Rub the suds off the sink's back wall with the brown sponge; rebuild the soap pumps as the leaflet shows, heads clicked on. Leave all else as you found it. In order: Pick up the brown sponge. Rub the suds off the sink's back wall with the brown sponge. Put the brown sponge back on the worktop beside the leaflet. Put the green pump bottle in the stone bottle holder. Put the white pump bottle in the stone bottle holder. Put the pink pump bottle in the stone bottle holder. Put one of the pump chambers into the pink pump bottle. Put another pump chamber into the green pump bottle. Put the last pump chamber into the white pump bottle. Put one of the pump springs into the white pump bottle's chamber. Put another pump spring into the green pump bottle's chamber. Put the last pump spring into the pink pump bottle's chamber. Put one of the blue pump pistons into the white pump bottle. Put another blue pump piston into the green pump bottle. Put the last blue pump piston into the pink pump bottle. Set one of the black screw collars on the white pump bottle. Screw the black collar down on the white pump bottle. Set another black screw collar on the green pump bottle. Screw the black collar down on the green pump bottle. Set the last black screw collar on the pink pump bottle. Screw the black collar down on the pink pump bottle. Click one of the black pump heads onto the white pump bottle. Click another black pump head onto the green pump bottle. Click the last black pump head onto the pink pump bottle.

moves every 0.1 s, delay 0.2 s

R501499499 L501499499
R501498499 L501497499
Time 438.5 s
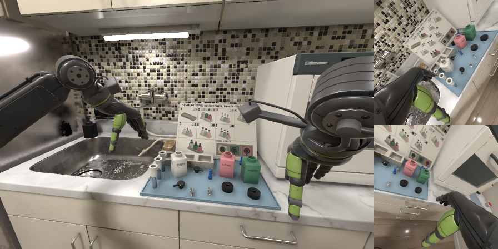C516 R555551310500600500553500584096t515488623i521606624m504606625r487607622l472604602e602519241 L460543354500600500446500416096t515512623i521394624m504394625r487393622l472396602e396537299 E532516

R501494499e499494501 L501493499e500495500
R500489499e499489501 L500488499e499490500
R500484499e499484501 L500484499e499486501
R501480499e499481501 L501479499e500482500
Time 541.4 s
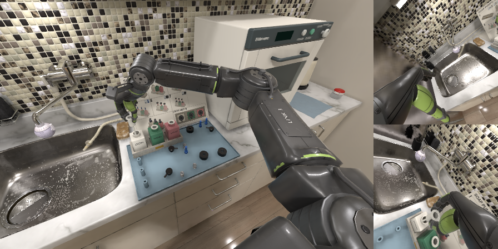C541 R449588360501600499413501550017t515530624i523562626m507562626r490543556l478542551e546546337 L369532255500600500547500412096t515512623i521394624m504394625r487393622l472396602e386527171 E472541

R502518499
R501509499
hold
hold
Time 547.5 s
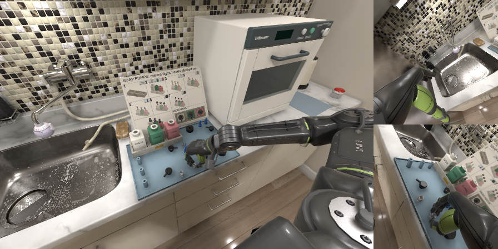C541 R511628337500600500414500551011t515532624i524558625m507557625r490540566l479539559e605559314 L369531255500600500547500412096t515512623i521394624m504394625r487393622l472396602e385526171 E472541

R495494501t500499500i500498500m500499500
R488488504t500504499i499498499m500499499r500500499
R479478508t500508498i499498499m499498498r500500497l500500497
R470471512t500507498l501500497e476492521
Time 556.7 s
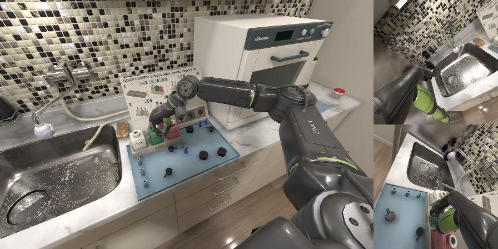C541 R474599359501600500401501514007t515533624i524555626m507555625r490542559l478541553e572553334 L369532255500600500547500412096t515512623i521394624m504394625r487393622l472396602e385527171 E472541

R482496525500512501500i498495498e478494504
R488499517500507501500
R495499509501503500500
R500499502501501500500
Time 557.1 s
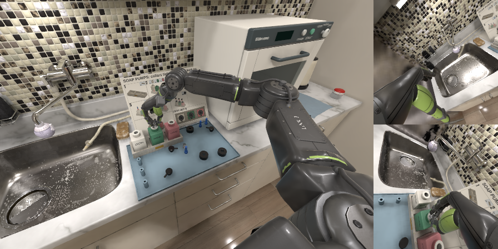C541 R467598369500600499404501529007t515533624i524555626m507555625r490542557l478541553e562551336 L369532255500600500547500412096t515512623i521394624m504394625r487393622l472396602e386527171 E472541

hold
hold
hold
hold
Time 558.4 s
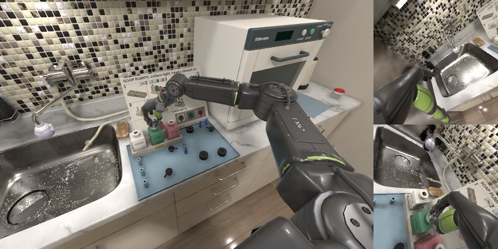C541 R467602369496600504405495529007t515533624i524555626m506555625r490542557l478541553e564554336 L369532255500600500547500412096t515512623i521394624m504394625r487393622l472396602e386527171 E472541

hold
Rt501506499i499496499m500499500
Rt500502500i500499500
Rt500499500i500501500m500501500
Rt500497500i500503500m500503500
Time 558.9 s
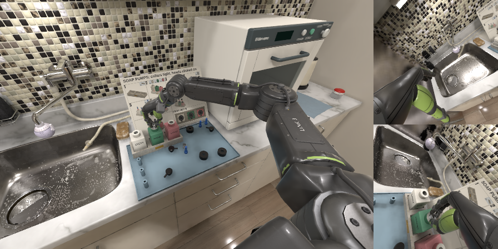C541 R467602370496600504405495529008t515533625i524556626m506556625r490542557l478541553e564554336 L369532255500600500547500412096t515512623i521394624m504394625r487393622l472396602e385527171 E472541

Rt500495500i500505500m500505500
Rt500491500i500513499m500512500r500499504l501499502
Rt500495500i500510499m500509500l501498503
Rt500499500i500506500l501499505
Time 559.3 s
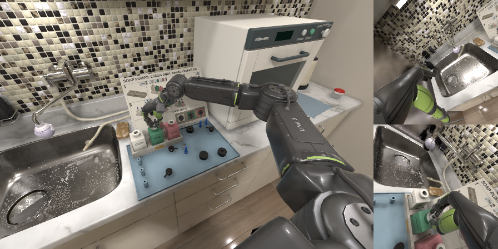C541 R467602370496600504405495530019t515528625i524562626m506562625r490542558l478541553e564554336 L369532255500600500547500412096t515512623i521394624m504394625r487393622l472396602e386527171 E472541

Ri500501500r500500502
Ri500499500r500500502l500500503
R502498499r500500502
R506494499500502500500r500500502l500500502
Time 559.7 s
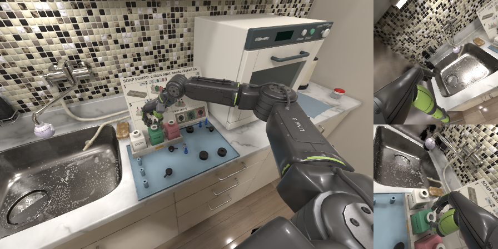C541 R467602370496600504405495530027t515526625i524568626m506567625r490541562l479539557e564554336 L369532255500600500547500412096t515512623i521394624m504394625r487393622l472396602e386527171 E472541

R512491498500506500500t500498500i500501500m500501500r500500502
R522492496499515501500
R531495494499523501500r500499501
R534497493499528500500r500499501
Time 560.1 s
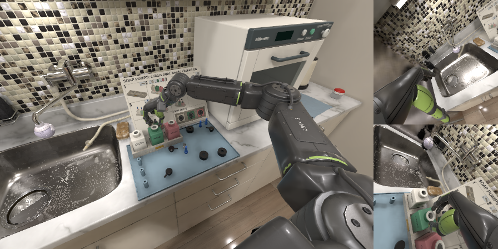C541 R470600369496600504407495536027t515526625i524568625m506568625r490541565l479539560e569552334 L369532255500600500547500412096t515512623i521394624m504394625r487393622l472396602e386527171 E472541

R531498493498532500500
R529499494498533500500e512493495
R528500495498533499500e507495497
R527502496499534499500e503500499
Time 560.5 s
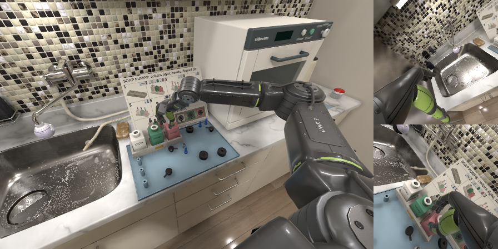C541 R484599366497600504432495573029t514525625i524568625m506568625r490540566l479539560e579550331 L369532255500600500547500412096t515512623i521394624m504394625r487393622l472396602e385527171 E472541

R525505495499534499500e498500501
R522511496498534499500
R518516497498534500500
R512525497498533499500
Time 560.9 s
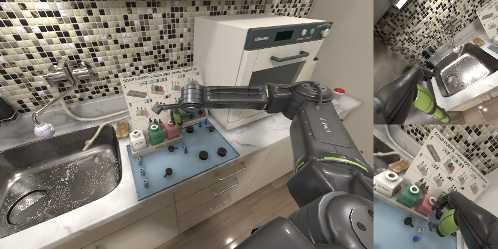C541 R495601365499600503477497597029t515525625i524568625m506568625r490540566l479539560e579550331 L369532255500600500547500412096t515512623i521394624m504394625r487393622l472396602e385526171 E472541

R507532498498533499500
R503535499499531499500e471517508
R502533499499526499500e473514506
R501524499499518499500e481513503
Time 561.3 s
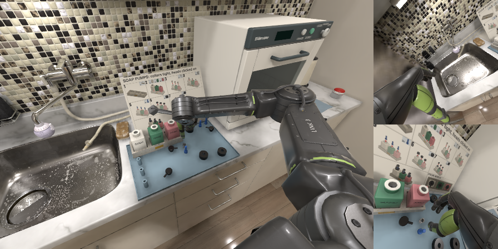C541 R500612364499600501527499596029t515525625i524568625m506568625r490540566l479539560e569556334 L369532255500600500547500412096t515512623i521394624m504394625r487393622l472396602e385526171 E472541

R501514499500511500500e487508502
R501506499500506500500e494503501
hold
hold
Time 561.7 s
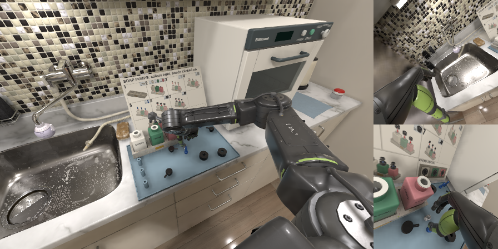C541 R500622364500600500551500586029t515525625i524568625m506568625r490540566l479539560e563560335 L369532255500600500547500412096t515512623i521394624m504394625r487393622l472396602e386526171 E472541

hold
hold
hold
R500505499
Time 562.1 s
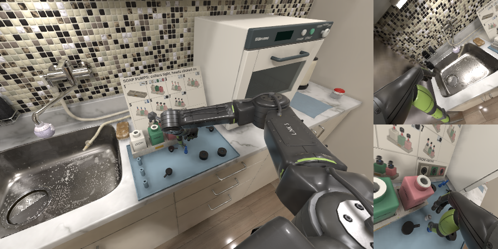C541 R500622364500600500551500586029t515525625i524568625m506568625r490540566l479539560e563560335 L369532255500600500547500412096t515512623i521394624m504394625r487393622l472396602e386527171 E472541

R498510499t500506500i500495500m500495500
R499513499
R500512499t500506500i500495500m500495500
R501507499t500505500i500494500m500495500
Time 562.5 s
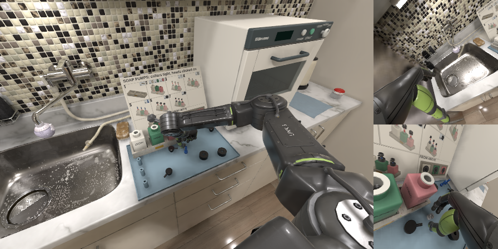C541 R499626364501600500551500586021t515529625i524565626m506565625r490540566l479539560e561562335 L369532255500600500547500412096t515512623i521394624m504394625r487393622l472396602e386527171 E472541

Rt500505500i500495500m500495500
Rt500505500i500494500m500495500
Rt500505500i500494500m500495500
Rt500501500i500494500m500499500
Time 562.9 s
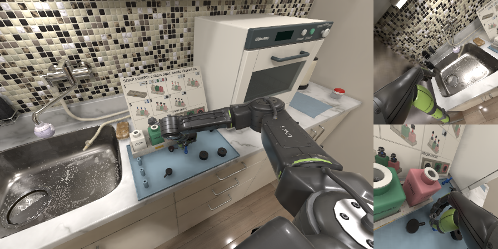C541 R499628364501600500551500586010t515534625i524559626m506559626r490540566l479539560e561563335 L369532255500600500547500412096t515512623i521394624m504394625r487393622l472396602e386527171 E472541

R501497500t501505498i499498499m500498499
R501491500500499500500t501510497i499498498m500496498r500500498l500500497
R501481500500497500500r500500497l501500497
R501465500500496501500i499495499m500495498r500500497
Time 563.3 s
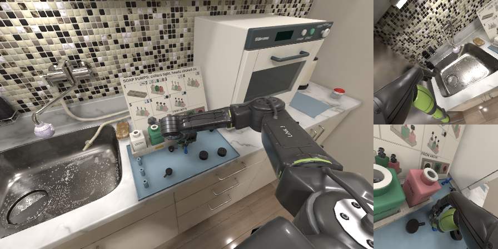C541 R499626364501600500549500587007t515536624i524557626m506558626r490540565l479539558e561562335 L369532255500600500547500412096t515512623i521394624m504394625r487393622l472396602e386527171 E472541

R500453501500494501500i499495499r500500497l501501498e507475501
R495449505500492500500i499494498r500500497l500500498
R488452512500491499500
R477463523500491500500r500500497l500500498
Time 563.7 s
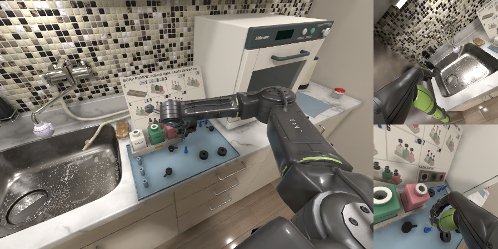C541 R498607365500600500542500591006t515536625i524557626m506558626r490540561l479540556e564552336 L369531255500600500547500412096t515512623i521394624m504394625r487393622l472396602e386525171 E472541

R470478529500491500500
R475490525500494500500
R483497517500497501500i499496499r500501499l500501499
R493500507
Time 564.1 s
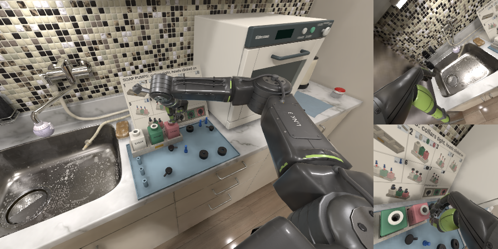C541 R486596376501600499530501595006t515536625i524556625m506558626r490540559l479540554e555547336 L369531255500600500547500412096t515512623i521394624m504394625r487393622l472396602e386525171 E472541

R500500501
R502500499501500500500r499501499l500501499
R502500500501500500500
hold
